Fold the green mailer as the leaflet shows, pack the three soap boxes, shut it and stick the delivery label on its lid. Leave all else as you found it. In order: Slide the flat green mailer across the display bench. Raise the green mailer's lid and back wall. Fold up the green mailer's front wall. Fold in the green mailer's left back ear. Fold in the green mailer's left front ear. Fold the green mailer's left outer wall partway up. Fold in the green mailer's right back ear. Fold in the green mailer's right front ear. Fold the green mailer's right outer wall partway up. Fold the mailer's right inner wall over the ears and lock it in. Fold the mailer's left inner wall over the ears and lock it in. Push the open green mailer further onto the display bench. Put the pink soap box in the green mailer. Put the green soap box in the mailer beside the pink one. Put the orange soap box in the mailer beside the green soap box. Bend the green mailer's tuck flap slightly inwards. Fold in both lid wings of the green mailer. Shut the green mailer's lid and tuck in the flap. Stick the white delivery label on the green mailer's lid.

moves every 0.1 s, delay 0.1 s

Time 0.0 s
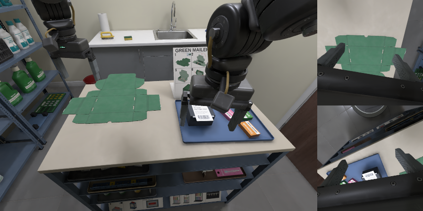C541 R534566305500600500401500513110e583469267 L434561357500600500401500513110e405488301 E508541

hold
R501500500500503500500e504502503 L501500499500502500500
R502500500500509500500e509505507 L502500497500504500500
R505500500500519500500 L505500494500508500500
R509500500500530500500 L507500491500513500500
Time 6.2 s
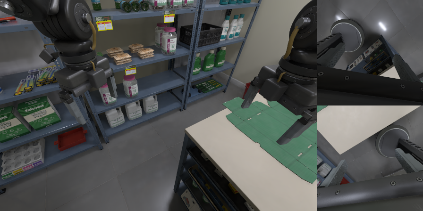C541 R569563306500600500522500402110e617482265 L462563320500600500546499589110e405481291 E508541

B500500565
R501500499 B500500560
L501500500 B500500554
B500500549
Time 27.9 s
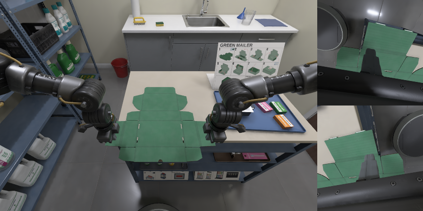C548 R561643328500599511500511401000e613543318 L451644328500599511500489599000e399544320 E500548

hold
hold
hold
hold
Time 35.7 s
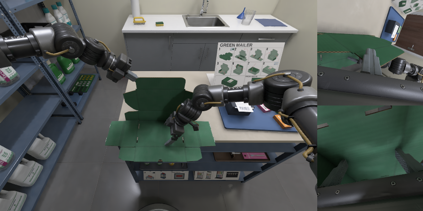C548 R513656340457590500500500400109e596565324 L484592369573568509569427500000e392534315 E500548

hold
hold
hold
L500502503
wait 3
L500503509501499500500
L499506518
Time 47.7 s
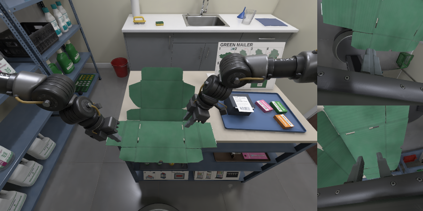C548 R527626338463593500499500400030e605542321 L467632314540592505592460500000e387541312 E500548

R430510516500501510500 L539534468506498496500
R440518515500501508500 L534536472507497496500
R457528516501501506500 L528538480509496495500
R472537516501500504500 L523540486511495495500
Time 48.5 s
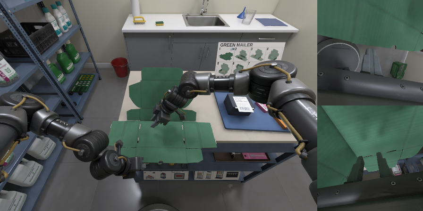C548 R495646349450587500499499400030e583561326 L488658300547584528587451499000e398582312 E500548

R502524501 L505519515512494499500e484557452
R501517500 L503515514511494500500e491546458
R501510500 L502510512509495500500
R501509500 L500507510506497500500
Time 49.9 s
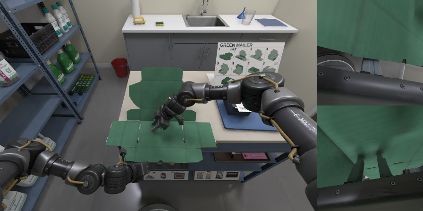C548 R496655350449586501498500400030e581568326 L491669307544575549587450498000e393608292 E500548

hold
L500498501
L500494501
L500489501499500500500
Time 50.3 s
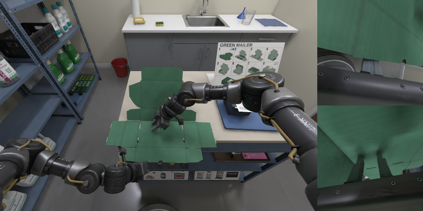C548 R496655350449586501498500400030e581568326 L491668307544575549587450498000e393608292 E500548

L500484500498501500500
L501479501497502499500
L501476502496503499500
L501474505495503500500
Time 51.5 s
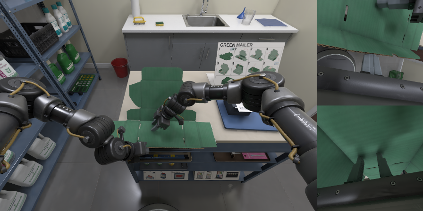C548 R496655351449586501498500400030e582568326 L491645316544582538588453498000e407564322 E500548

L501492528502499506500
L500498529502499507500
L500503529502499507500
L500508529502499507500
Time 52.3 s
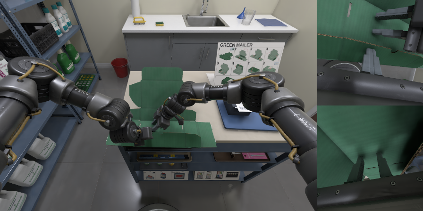C548 R496655351449586501498500400029e581568326 L492647333531586541594467499000e417557326 E500548

L500511512502500502500
L500507508
L499502503500499499500
L499495494499500497500e493496500
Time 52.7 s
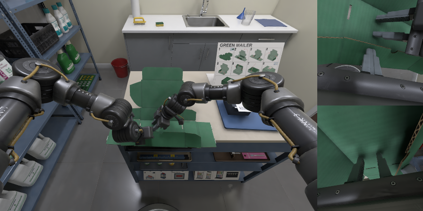C548 R496655351449586502498501400029e581568327 L492648334529586543595469498000e419558326 E500548

L499490484498500494500e488495498
L499490473497501492500
L499493466497501491500
L499498466497501491500
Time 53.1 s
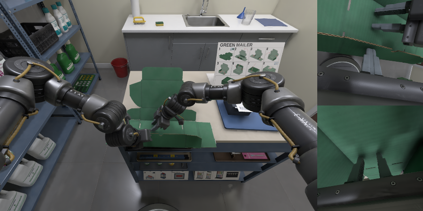C548 R496655351449586501498500400029e581568326 L491644326536584540592461498000e415556325 E500548

L499503469497501492500
L500505478498501494500
L500505485499501495500
L500503493
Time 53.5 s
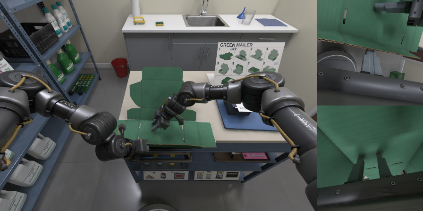C548 R496655351449586501498500400029e582568326 L491645315545581538588452498000e405566321 E500548

hold
hold
hold
hold
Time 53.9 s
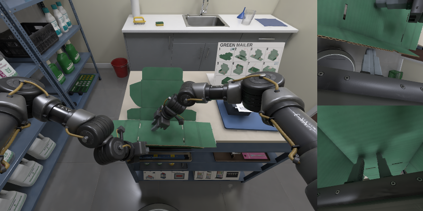C548 R496655351449586501498500400029e581568326 L491646314546580538587451498000e404568320 E500548

R501507498 L496495500
R502504498499500498510 L491489498
R504501497499500496500 L482479497499500500500
R509497495499500494526 L473472497498501500500
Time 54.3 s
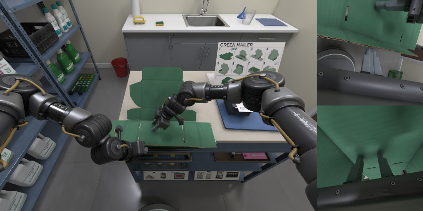C548 R496655350450587501498500400039e582568326 L489643313546580537587451498000e403566319 E500548

R514495493500500490500e496482504 L462470502496502499500e447465477
R519494491500500487530e493478504 L452475509493504498500
R522497489500500484500e489478504 L443485521489507497500
R524501488499500482530 L438494531487509496500
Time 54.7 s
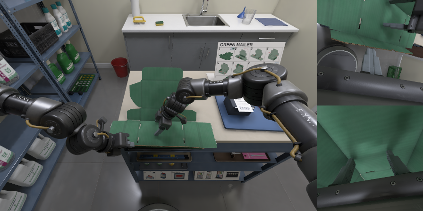C548 R501654347462592501498500400080e580562327 L474633315548582530586450498000e385554311 E500548

R524503489499500483500 L441501540486510496500
R522504492499501485513 L450504547486510496500
R518507494500501488500 L465508553486509496500
R513509496500500492500 L479510559487508496500e523500526
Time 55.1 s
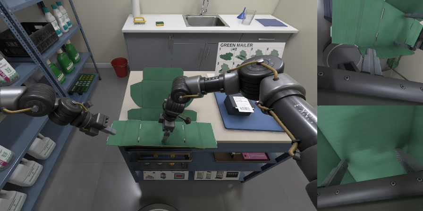C548 R511655344482598500497500400110e576557328 L453633331555583509583445497000e367549294 E500548

R507511498500500495500 L493512563489507496500e540502540
R503510499 L502513566492505496500e550505545
R502511499 L509515564496503496500e552514541
R502512499 L512517562499500496500e552518535
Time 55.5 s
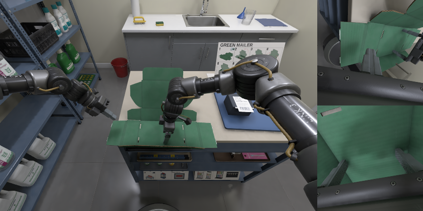C548 R513657343488599501497500400110e572557328 L450637355560579493580439498000e379550307 E500548

L515519558502498497500e549522527
L517519553505496497500e542525522
L519522544505495498500
L520523534505495498500
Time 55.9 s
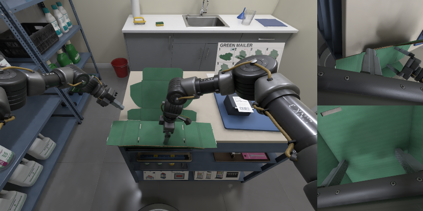C548 R512656343488599500497500400110e572557328 L455644376564576496576436497000e398558318 E500548

L520522523
L518521513502498499500
L514517507501498500500
L510513503
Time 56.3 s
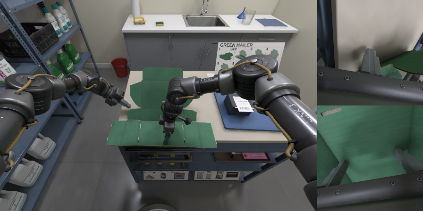C548 R512656343488599500497500400110e572557328 L462651383566575501575434498000e409567322 E500548

hold
hold
L500501501500500500500
hold
hold
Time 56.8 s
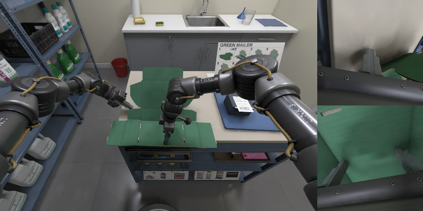C548 R512656343488599500497500400110e572557329 L464653383566575502575434498000e411569322 E500548

hold
hold
L501502502
hold
L501502501
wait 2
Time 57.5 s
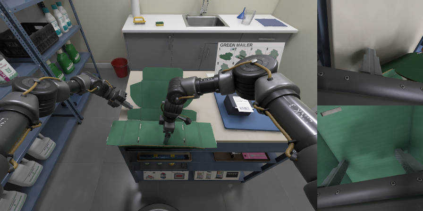C548 R512656343488599500497500400110e572557329 L464653384566575502575434498000e412569322 E500548

hold
L500501498
L499501493
L498501486
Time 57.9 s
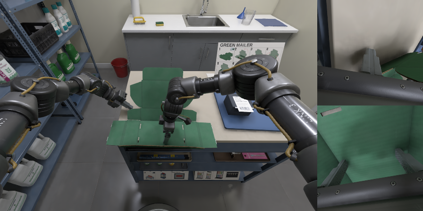C548 R512656343488599500497500400110e572557328 L464653382566575502575434498000e409569321 E500548

L498501480501499500500
L497500474
L497498470502499500500
L500496469502499501500
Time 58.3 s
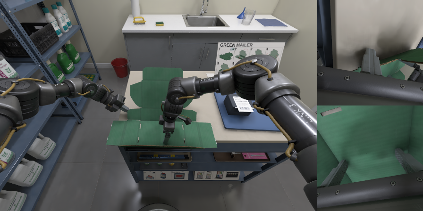C548 R512656343488599500497500400110e572557329 L463653375566575504575434498000e401568318 E500548

L503497467502498503500
L509491473503497504500
R502512499 L513488475504497505500
L519487479506496506500
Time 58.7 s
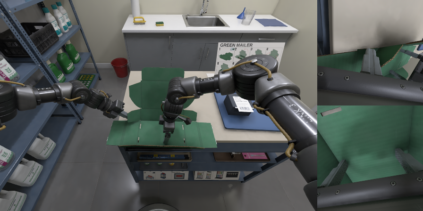C548 R513656343488599500497500400110e572557329 L464650363562578509578438498000e389565312 E500548

L522489484508495507500
L526492488509493508500e507492506
L528495493511493507500e513496509
L531498498512493505500e519503511
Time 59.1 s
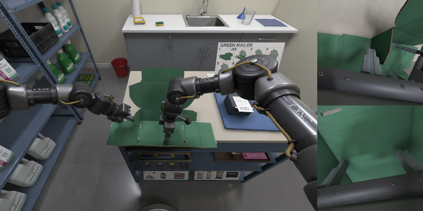C548 R513656343488599500497500400110e572557329 L473646356553582523584446498000e387562312 E500548

L532503502512493503500e522511511
L532507508512492502500
L529511512511493501500
L525513515510494500500
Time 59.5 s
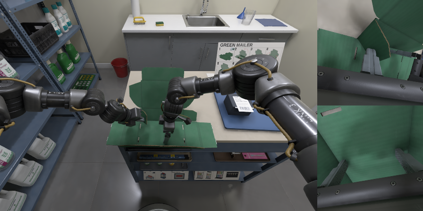C548 R512656343488599500497500400110e572556329 L486647358546578543587450498000e397566317 E500548

L519513515508496500500
L513511514506497500500
L507508510
L500502503500500499500
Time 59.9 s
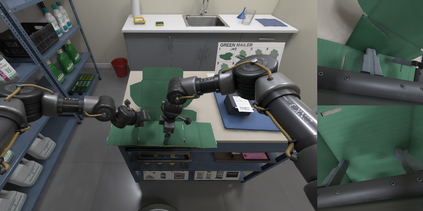C548 R512656343488599500497500400110e572556329 L491651362544574551587450497000e403572318 E500548

L494496495497501500500
L484491490493503500500
L477488487490506500500
L467489488487508499500
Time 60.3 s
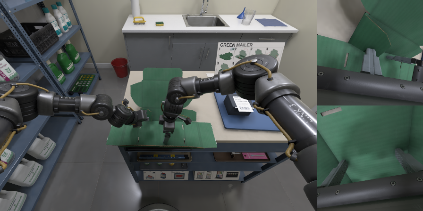C548 R512656343488599500497500400110e572557329 L487649359545576546587450498000e400570317 E500548

L462490488484509498500e470475488
L459493487483509497500
L460494483485509498500
L461496473488508499500
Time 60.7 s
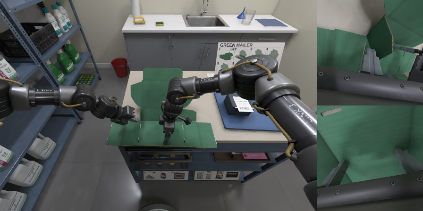C548 R512656343488599500497500400110e572557329 L474645354552582525585447498000e388562313 E500548

L464496466490506500500
L470498466494504501500
L476501470
L480503473498501502500
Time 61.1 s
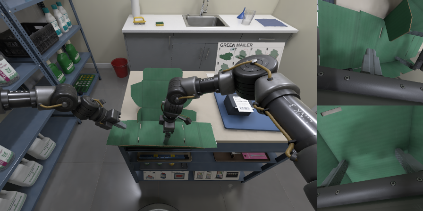C548 R512656343488599500497500400110e572557329 L460644340553584513585447497000e375558303 E500548

L480504473499500502500e482498482
L479508465501499502500e478501476
L479513455502498502500e474505470
L487516450
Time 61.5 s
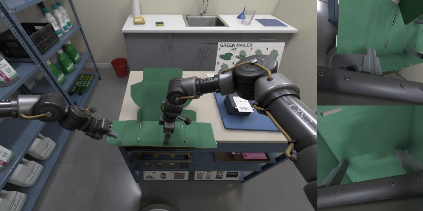C548 R512656343488599500497500400110e571557328 L452646329551585514586449497000e369557297 E500548

L497514455501499501500
L503510472
L503505488
hold
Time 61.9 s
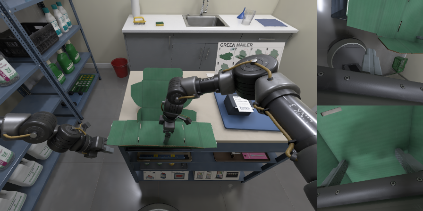C548 R512656343488599500497500400110e572557329 L451650314550585516587450498000e363562289 E500548

hold
hold
L511505497
L521508494
L526509502
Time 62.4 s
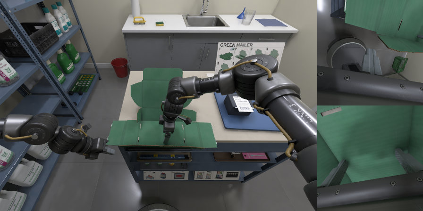C548 R513656343488599500497500400110e572556329 L455651312550585516587450498000e365564291 E500548

L523507515
L516504528499501500500
L510501533498501500500e518494520
L508497535497502500500e517488520
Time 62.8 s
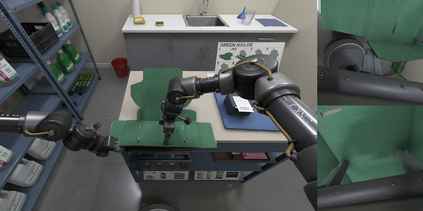C548 R512656343488599500497500400110e572556329 L461653318550585515587450497000e370566297 E500548

L509495534496502500500
L514493532496502500500
L519492529496502500500
L525492523497502500500
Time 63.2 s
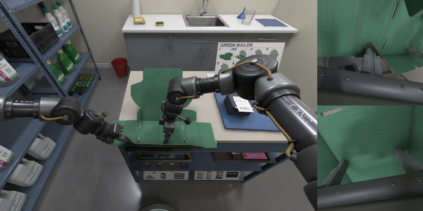C548 R512656343488599500497500400110e572557329 L466651331550586508586450497000e380561307 E500548

L530494518497501501500
L533497510497501501500
L535499503497502500500
L534502495495503500500
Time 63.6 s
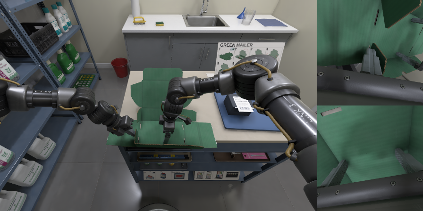C548 R512656343488599500497500400110e572557329 L476649336550587505587450498000e388561313 E500548

L531505489494504500500
L526508485493504500500e525504512
L521508483492504500500
L514506487493504500500
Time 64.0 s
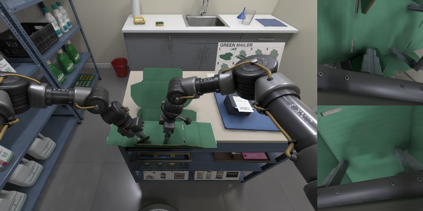C548 R512656343488599500497500400110e572557329 L488651330550586494587450497000e400563319 E500548

L508504491495503500500
L501502499499501500500
L495499507502498500500
L485496515506496500500
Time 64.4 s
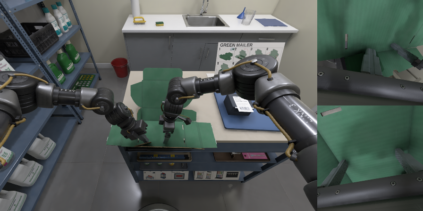C548 R512656343488599500497500400110e572557329 L490652328549586490587450497000e402563320 E500548

L477494519508495500500
L466494516509495500500
L460496510510495500500
L459498495510494501500
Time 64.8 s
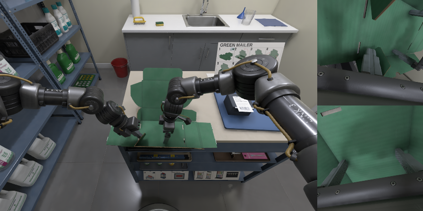C548 R512656343488599500497500400110e571557328 L480649334550587502587450497000e394561316 E500548

L464500481511494501500
L472502469513493502500e465506472
L480505465515492503500
L488511469516492503500
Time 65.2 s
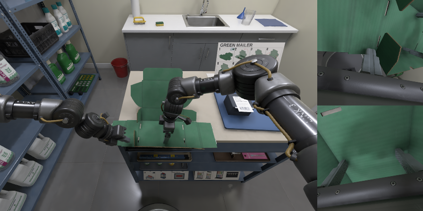C548 R513656343488599500497500400110e572557329 L466649324546585523588453497000e377563304 E500548

L493517477517491502500
L497524489517491502500
L499528499517491502500
L500528509515492502500
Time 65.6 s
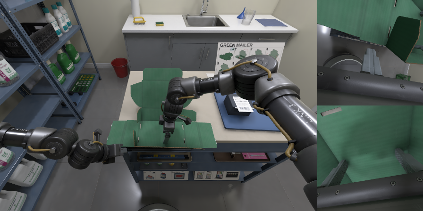C548 R512656343488599500497500400110e572557329 L464656317541580544590456497000e372576296 E500548

L499525515514493501500
L499519520511495501500
L500514521508497500500
L502508520505498500500
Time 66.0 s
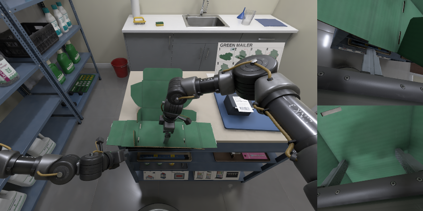C548 R512656343488599500497500400110e572557329 L464664322535573559591458497000e373595283 E500548

L502505514
L501502508
hold
L500501502
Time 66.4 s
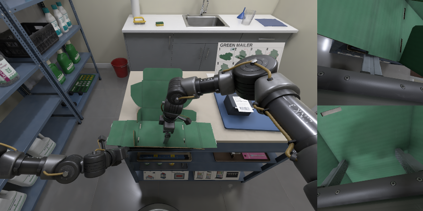C548 R512656343488599500497500400110e572557329 L464666326535571562591458497000e374598283 E500548

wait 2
L501499501
L501497501500500499500
L501492500500500498500
L500486500500500497500e494491501
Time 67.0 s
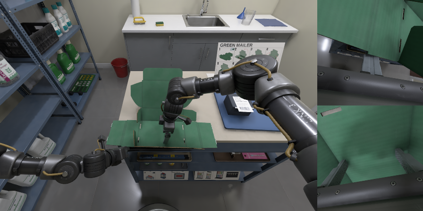C548 R512656343488599500497500400110e572557329 L464665326535570562590457497000e374598283 E500548

L500479501498500494500
L501475502497501491500
L504471504494503488500
L507469505493505486500
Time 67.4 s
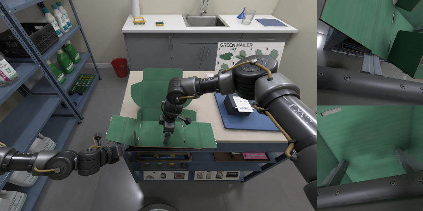C548 R512656343488599501496500400110e571557329 L465657325542569559586450498000e371592284 E500548

R502512499500499500500 L513470507491506487500
L518473507491506489500
L520477509492505493500
L521482507493505497500
